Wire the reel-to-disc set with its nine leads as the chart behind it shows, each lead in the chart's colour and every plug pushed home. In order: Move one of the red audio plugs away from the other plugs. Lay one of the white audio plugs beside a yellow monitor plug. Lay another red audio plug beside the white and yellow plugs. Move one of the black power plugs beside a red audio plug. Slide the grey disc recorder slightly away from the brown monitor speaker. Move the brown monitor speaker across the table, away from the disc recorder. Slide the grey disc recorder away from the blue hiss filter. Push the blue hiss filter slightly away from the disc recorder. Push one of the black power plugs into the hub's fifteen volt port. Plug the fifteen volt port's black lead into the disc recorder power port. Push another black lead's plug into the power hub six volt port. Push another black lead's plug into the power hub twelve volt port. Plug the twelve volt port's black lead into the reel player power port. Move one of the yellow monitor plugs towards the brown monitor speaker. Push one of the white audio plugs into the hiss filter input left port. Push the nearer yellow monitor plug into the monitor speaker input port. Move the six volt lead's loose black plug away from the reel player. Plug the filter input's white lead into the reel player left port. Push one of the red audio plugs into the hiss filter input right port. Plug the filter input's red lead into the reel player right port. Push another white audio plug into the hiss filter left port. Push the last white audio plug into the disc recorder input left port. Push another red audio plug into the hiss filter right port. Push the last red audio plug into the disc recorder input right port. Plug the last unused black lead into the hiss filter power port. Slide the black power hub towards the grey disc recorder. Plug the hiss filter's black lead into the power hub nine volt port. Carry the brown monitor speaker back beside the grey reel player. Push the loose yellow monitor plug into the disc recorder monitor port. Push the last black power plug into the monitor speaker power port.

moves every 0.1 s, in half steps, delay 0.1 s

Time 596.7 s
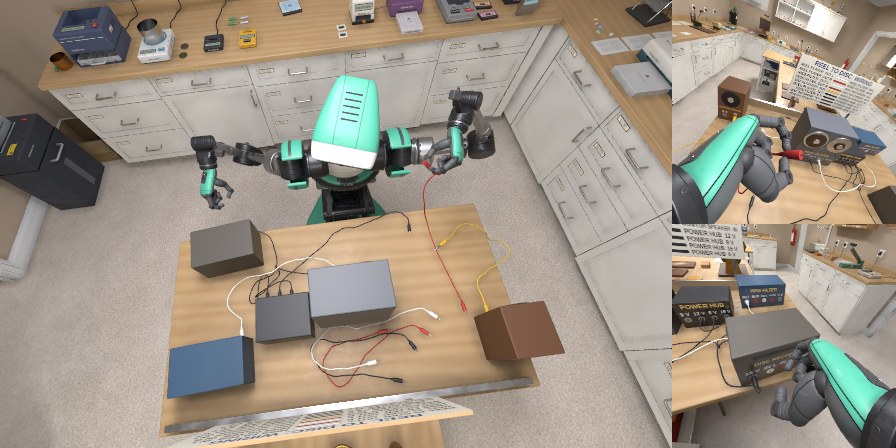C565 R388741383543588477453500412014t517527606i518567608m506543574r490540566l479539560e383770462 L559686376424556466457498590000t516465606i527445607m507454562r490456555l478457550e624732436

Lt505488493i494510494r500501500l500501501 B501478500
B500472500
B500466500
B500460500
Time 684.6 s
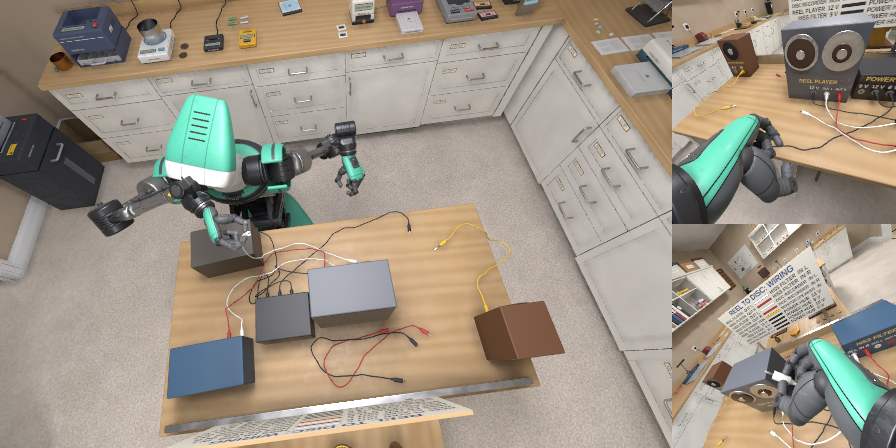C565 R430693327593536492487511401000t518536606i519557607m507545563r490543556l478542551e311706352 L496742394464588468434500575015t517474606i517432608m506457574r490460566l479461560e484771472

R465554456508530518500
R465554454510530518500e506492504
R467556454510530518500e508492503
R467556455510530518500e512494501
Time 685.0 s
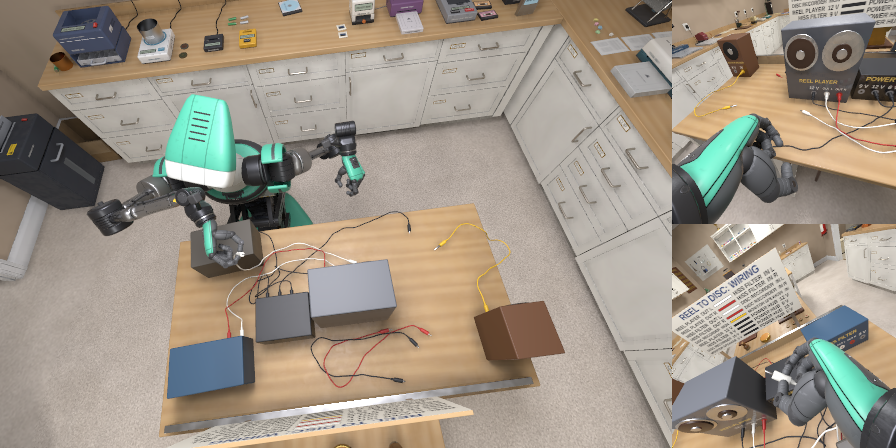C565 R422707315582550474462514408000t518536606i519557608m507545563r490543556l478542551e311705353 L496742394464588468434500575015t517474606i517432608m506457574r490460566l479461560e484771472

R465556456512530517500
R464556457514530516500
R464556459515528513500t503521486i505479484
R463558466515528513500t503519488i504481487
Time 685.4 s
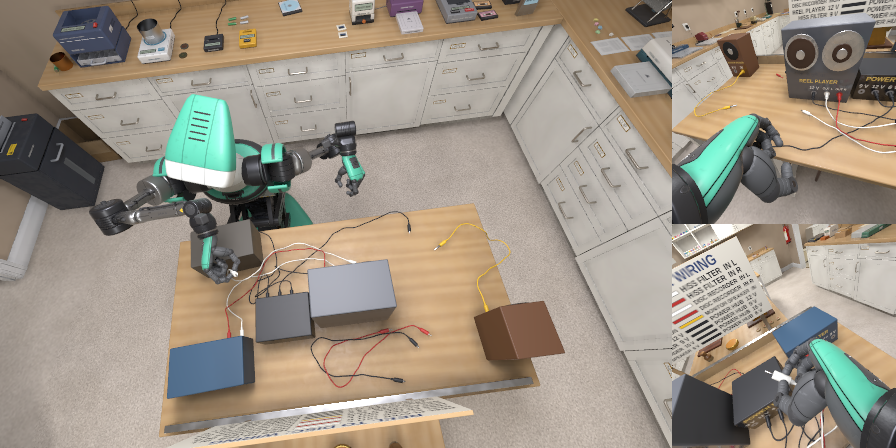C565 R414719305569562462442515420000t518536606i519557608m507545563r490543556l478542551e314706352 L496742394464588468434500575015t517474606i517432608m506457574r490460566l479461560e484771472

R459558470516528512500t502515491i503484490m500501498r500501499l500501499
R456558474516528512500t502511494i503488493e510508493
R455560472518528512500m500501499e505506496
R456560474518528512500t501510495i502489494m500500501
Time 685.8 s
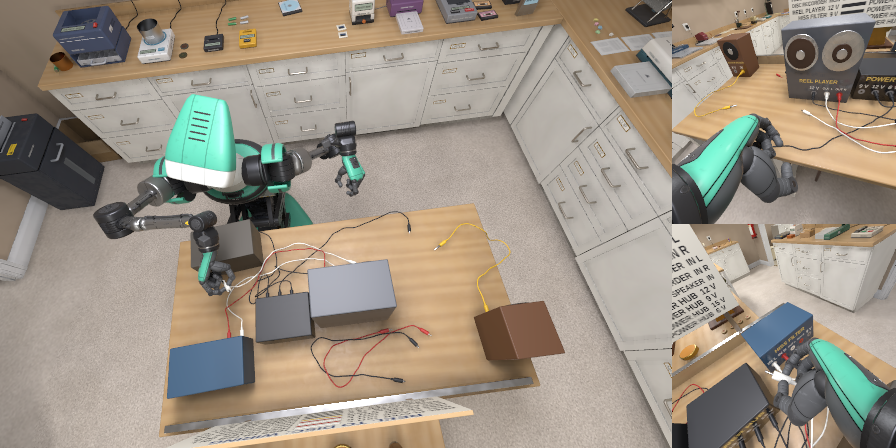C565 R406730299557571458428518433001t518536606i518557608m507546561r490543555l478543550e315708350 L496742394464588468434500575015t517474606i517432608m506457574r490460566l479461560e484771472

R456560474519528509500l500499500
R456560474521526508500
R455558472520526506500
R456562474519526505500i502489493r500500501
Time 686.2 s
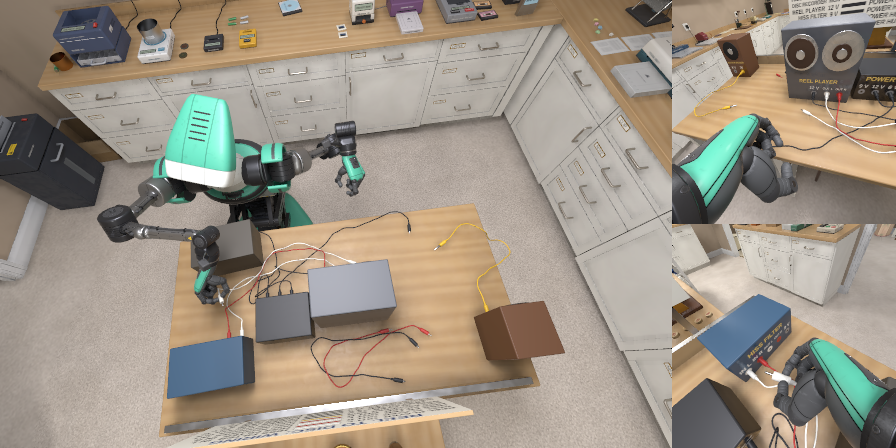C565 R395745293542581459414521453001t518535606i519556608m507546562r490543555l478542550e316712348 L496742394464588468434500575015t517474606i517432608m506457574r490460566l479461560e484771472

R459568472519526503500l501500501e503526488
R463576470517524499500e501530487
R471584469514522496500e500534485
R477580467511518495500
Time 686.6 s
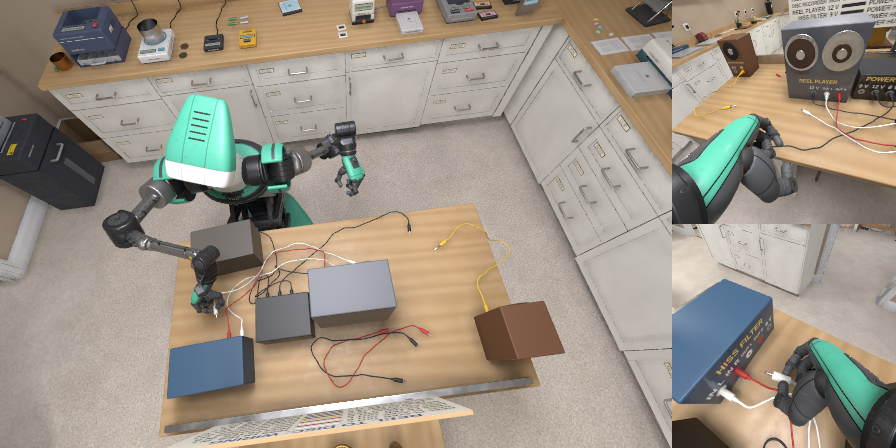C565 R386760287534586463407525473001t518535606i519556608m507546562r490543556l478542551e316719345 L496742394464588468434500575015t517474606i517432608m506457574r490460566l479461560e484771472

R485566465509514496500
R493542468505508498500
R500520476
R501504488499500498500
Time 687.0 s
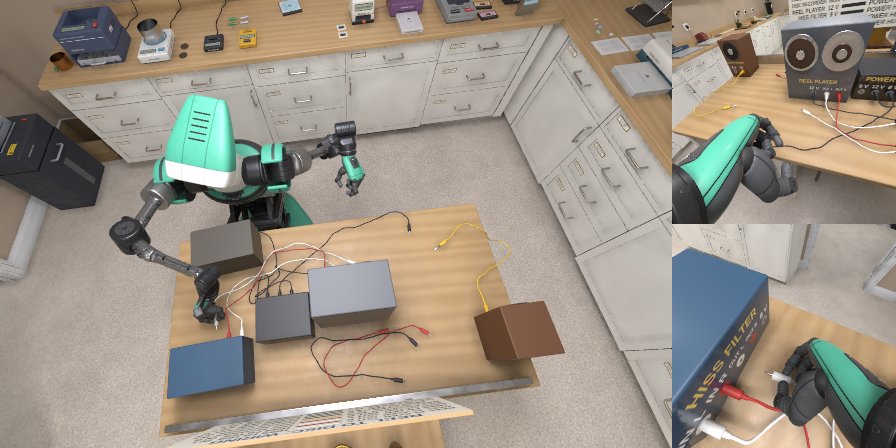C565 R383772280533588465406529482001t518535606i519556608m507546562r490543556l478542551e319725343 L496742394464588468434500575015t517474606i517432608m506457574r490460566l479461560e484771472

hold
hold
hold
hold
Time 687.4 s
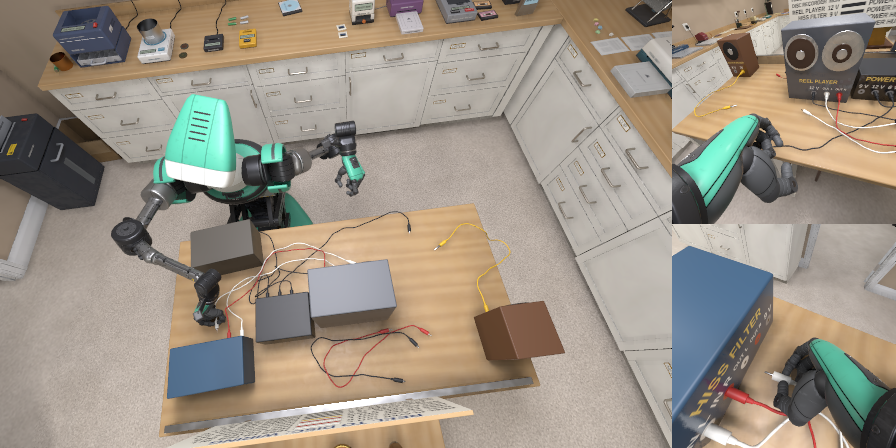C565 R384773279534587465406529482001t518535606i519556608m507546562r490543556l478542551e318725343 L496742394464588468434500575015t517474606i517432608m506457574r490460566l479461560e484771472

L490500487500502500500
L480500469498504501500
L463500444497506503500
L450500426496508506500
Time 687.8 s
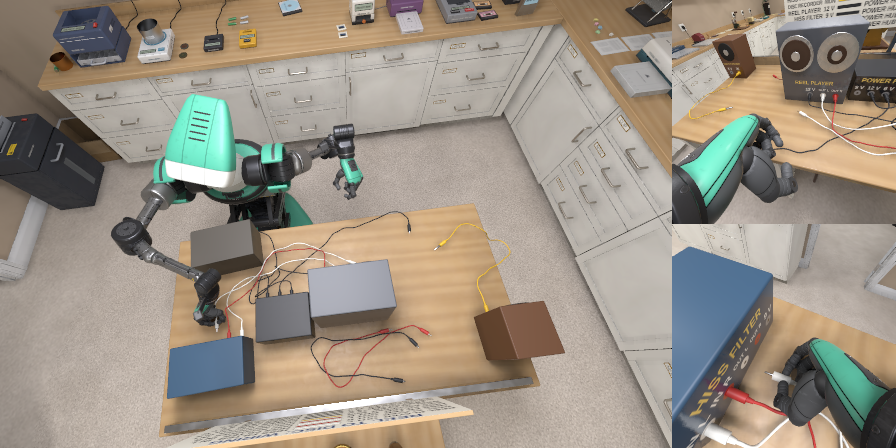C565 R384772279534587465406529482001t518535606i519556608m507546562r490543556l478542551e318725343 L494742390463587468435500576015t517474606i517432608m506457574r490460566l479461560e485770471

R500500500 L442498416496510506500e536472467
L438498414495510504500e540472461
L436496414495510504500e541466458
L434498415496510506500e540462456
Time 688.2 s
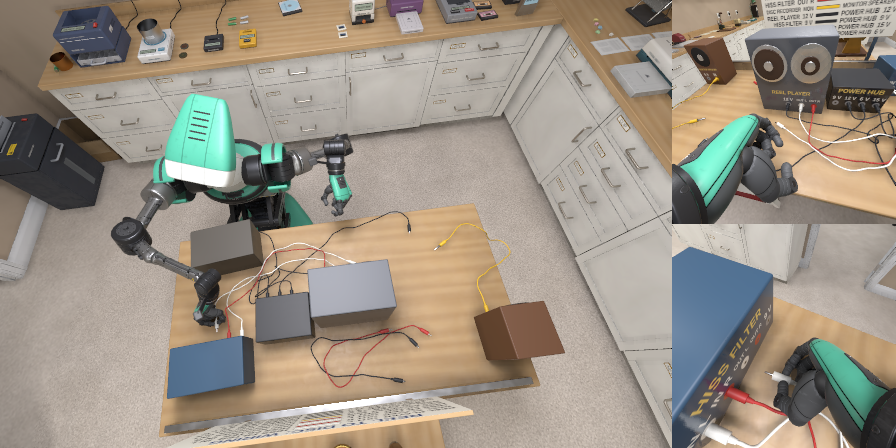C565 R384773279534587465406529482001t518535606i519556608m507546562r490543556l478542551e318724343 L481741372458585469441500581015t517474606i517432608m506457574r490460566l479461560e492765465

L432494414494510507500e539458446
L434494413493508505500
L434494415494508507500
L434496415494510507500
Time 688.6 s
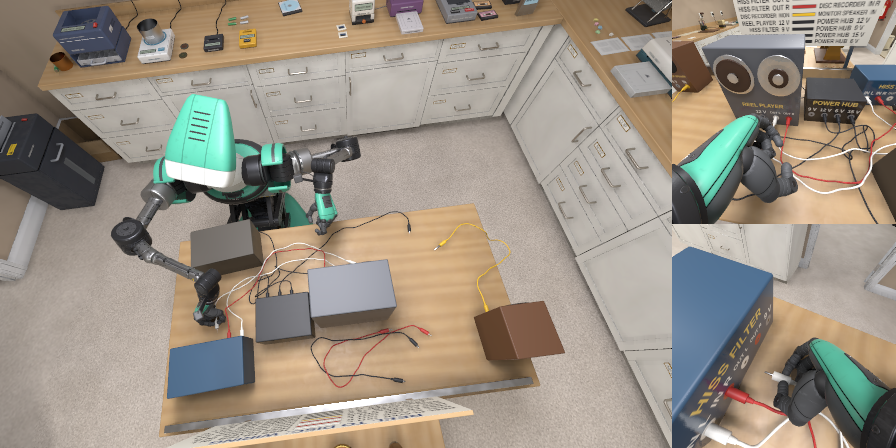C565 R384772279534587465406529482001t518535606i519556608m507546562r490543556l478542551e318725343 L466740352451582470447499585015t517474606i517432608m506457574r490460566l479461560e502753450

L434496415496510506500
L434494415496510506500
L434494413494508507500
L434494413494508507500
